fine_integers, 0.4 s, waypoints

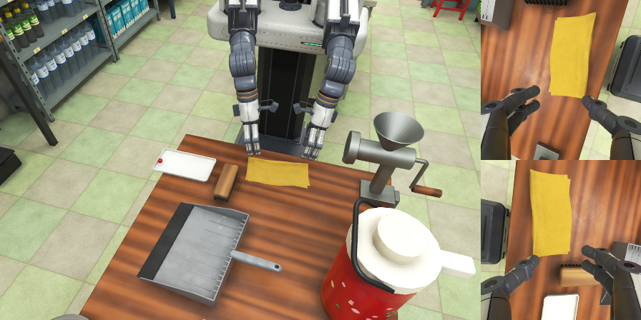R 579 20 853, 23 23 -95, 94 18 27, 59, tips 0 -39 146, 12 37 147, -12 37 147. L 551 176 855, 28 -15 -95, -95 -19 -26, 59, tips 0 39 146, 12 -38 146, -12 -38 146. Camera 1243 161 1526, -65 -18 -74, -28 96 1
57862,1987,85272,19205,23870,5084,5936,0,-3919,14571,1151,3718,14702,-1151,3735,14679,55052,17585,85456,-23147,19567,-4839,5919,0,3861,14571,1152,-3751,14632,-1151,-3785,14644

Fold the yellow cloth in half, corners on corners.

58282,2036,86192,19397,24046,4823,5991,0,-3862,14523,1151,3759,14704,-1152,3753,14680,55517,17714,86326,-23138,19563,-4853,6032,0,3957,14572,1152,-3850,14629,-1151,-3830,14647
